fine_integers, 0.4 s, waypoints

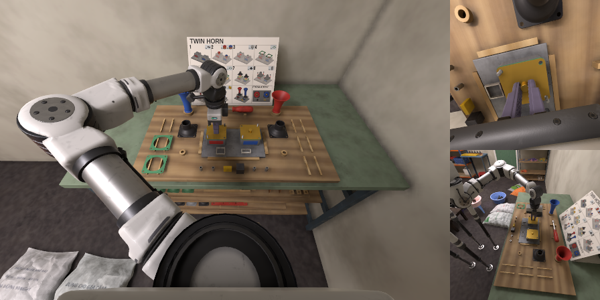R 721 35 941, 0 0 -100, 100 0 0, 13. Base. Head 0 52. Camera 245 0 1423, 61 0 -79, 0 -100 0
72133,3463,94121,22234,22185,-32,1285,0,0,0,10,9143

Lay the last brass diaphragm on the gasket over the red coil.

72132,3461,94023,22220,22195,-23,2785,-4,1,0,4,9140
